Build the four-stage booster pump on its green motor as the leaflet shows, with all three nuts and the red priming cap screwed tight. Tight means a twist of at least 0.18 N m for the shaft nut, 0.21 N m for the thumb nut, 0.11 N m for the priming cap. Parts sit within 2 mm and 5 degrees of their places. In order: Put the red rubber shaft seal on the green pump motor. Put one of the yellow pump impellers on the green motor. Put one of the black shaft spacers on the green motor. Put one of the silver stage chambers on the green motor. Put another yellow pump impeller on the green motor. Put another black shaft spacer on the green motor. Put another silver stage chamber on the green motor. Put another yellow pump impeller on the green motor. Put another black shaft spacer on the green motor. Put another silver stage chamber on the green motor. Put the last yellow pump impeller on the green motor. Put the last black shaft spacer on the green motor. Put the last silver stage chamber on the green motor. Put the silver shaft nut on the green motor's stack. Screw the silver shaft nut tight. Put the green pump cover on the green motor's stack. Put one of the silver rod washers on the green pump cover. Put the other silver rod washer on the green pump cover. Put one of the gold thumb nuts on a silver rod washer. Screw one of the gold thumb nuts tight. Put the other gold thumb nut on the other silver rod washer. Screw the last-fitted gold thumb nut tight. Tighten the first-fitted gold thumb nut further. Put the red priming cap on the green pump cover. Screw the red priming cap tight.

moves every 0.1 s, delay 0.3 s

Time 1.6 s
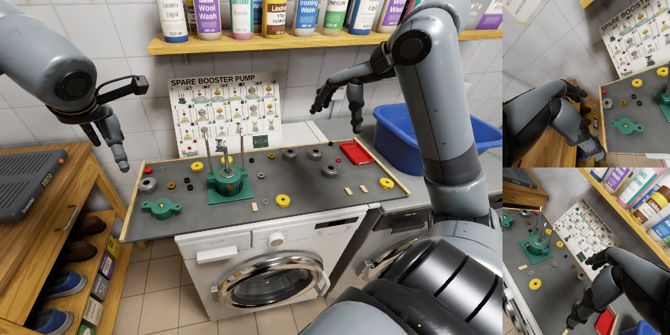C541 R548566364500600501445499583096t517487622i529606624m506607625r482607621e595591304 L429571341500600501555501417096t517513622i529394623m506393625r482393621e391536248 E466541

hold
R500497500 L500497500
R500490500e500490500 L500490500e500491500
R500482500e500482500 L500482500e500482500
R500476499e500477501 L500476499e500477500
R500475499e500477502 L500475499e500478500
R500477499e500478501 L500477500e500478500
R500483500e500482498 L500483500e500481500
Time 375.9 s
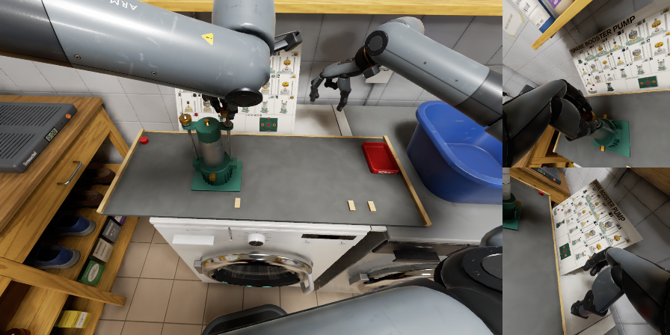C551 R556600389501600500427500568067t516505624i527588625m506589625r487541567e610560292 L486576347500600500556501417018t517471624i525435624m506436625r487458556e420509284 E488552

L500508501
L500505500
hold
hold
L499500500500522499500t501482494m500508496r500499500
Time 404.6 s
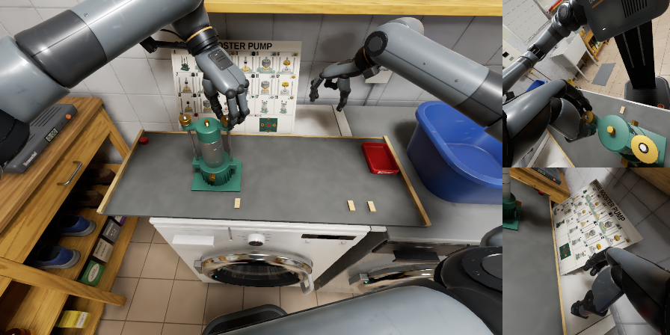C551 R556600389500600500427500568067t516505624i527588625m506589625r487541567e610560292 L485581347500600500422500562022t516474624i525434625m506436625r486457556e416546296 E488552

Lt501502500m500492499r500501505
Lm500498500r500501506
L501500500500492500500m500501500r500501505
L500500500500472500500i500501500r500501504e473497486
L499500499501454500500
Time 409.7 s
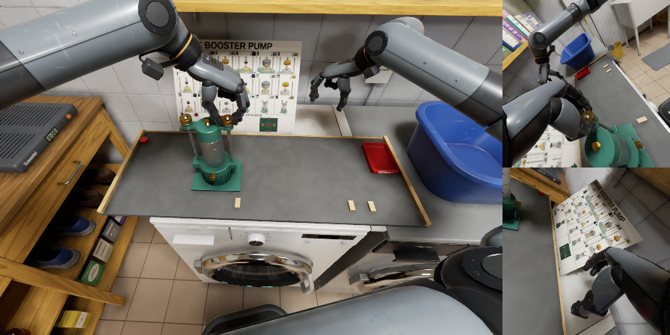C551 R556600389501600500427500568067t516505624i527588625m506589625r487541567e610560293 L485581347500600500400500497018t518471623i525436624m506436625r487458557e400544287 E488552

L501500500499514500500e515496507
Lt499484495r500499499
hold
Lt499486496i500507498m500507497
Lt500494499i500503500m500503499
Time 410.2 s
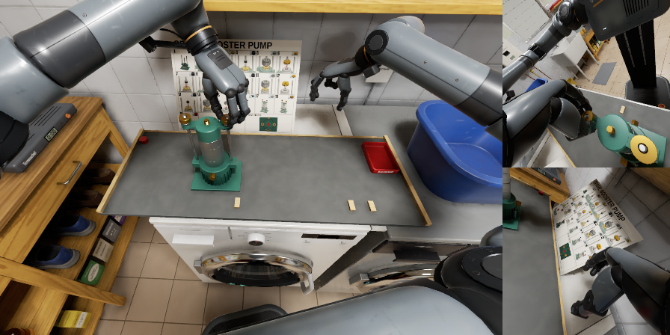C551 R556599389500600500427500568067t516505624i527588625m506589625r487541567e610559292 L485581347500600500421500562018t518471623i525436624m506436624r487458557e415546296 E488552

Lt501500500i500499500m500499500r500501501
Lt501501500i500499500
Lt501501500i500498500m500498500
Lt500502500i500498500m500498500
L500500500t500504500i500495500m500495500
Lt499505500i501495500m500495500r500501504
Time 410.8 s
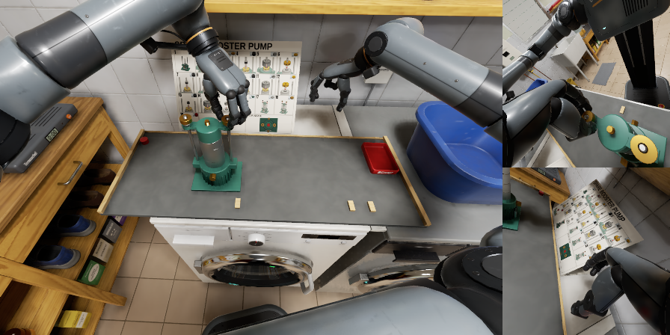C551 R556600389501600500427500568067t516505624i527588625m506589625r487541567e610560293 L485582347500600500421500562022t518473624i525434624m506434625r487458557e416546296 E488552

Lt499504500r500502506
Lt499502500r500502507
L500500500500499500500r500501506
L500500500500483500500
L499500500500461500500e463495480
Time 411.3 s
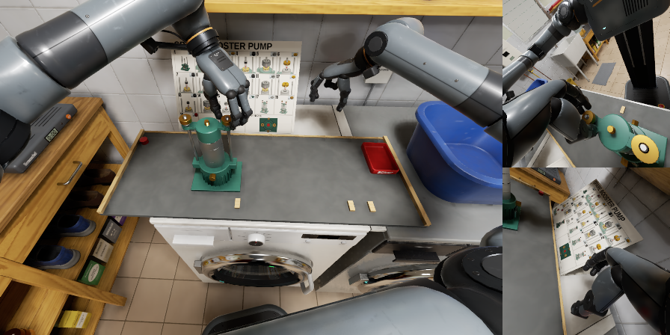C551 R556600389501600500427500568067t516505624i527588625m506589625r487541567e610560292 L485582347500600500421500562032t518478624i526429625m506429625r487460562e416546296 E488552

L498499499500449500500
L498499498500446500500
L500499498501447499500e468479472
L502499499501450499500
L502499499501452499500
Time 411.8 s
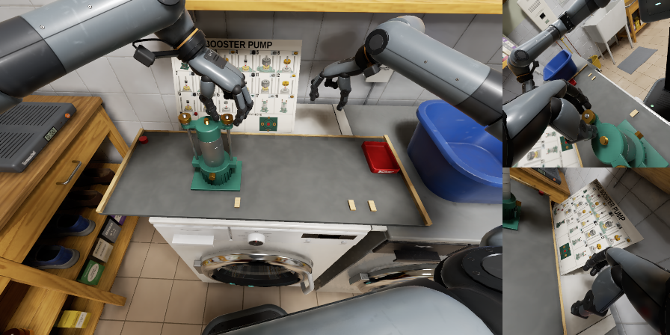C551 R556599389501600500427500568067t516505624i527588625m506589625r487541567e610559292 L485581347499600499400499508033t517478624i526428625m506428625r487460566e404543289 E488552

L501500499500453500500
L501500499500454500500
L501500500501452500500
L501500500501449500500
L501499501501447501500
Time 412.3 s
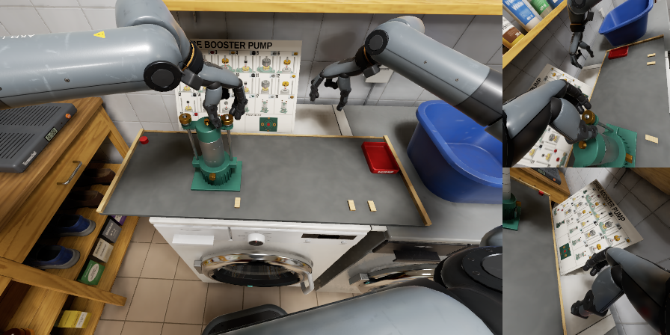C551 R556599389501600500427500568067t516505624i527588625m506589625r487541567e610559293 L485581347499600499433499426033t517478624i526428625m506428625r487460566e394532278 E488552

L501499501501446501500
L501499501501446501500
L501500500501451501500e541491521
L501499500501471502500
hold
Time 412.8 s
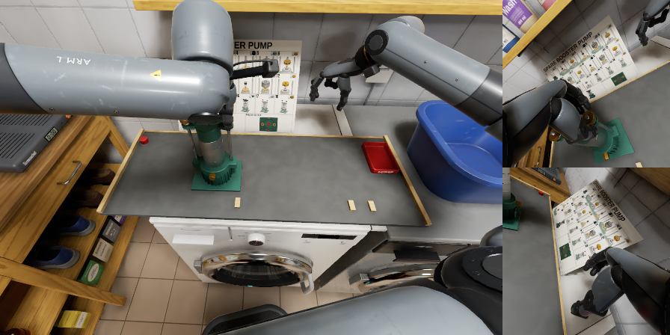C551 R556599389501600500427500568067t516505624i527588625m506589625r487541567e610559293 L485581347501600499523499403033t517478624i526428625m506428625r487460566e404527285 E488552

hold
L499500499500500500500
hold
Lt499496500i500503500m500504500
L500500500t499494500i500505500m500505500
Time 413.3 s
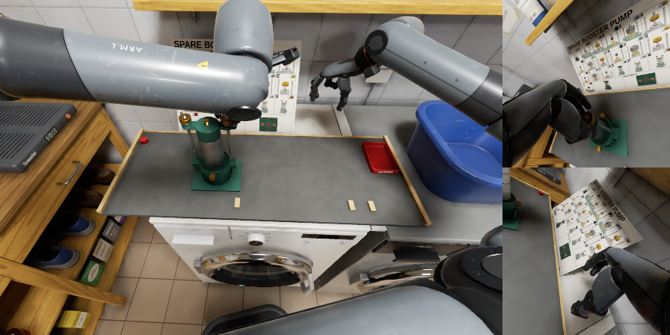C551 R556599389501600500427500568067t516505624i527588625m506589625r487541567e610560293 L486581347500600501556501417033t517478624i526428625m506428625r487460566e415525291 E488552

Lm500505500
Lt500495500i500505500m500505500
Lt500501500i500505500m500505500
Li500505500m500505500
Li500500499m500506500
